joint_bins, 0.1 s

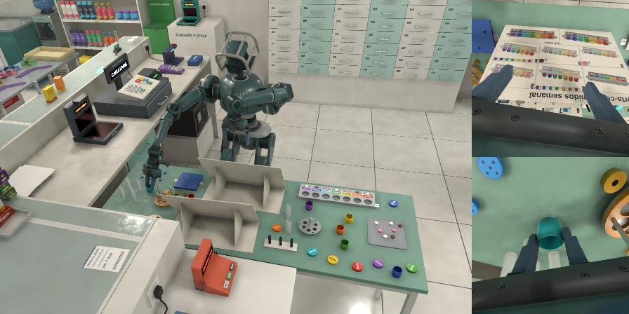R joints 89 14 -120 32 -80 56 -139, 714 -259 33, 36 -14 -92, 34 94 -1, 37. L joints 129 28 -117 69 -56 97 -145, 527 203 332, 0 0 -100, 0 100 0, 110. Torso joints 426. Base. Camera 1853 894 1335, -71 -37 -60, -43 90 -6

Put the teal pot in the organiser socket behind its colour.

132 130 128 133 128 130 130 72 128 128 128 128 128 128 128 255 128 128 128 128
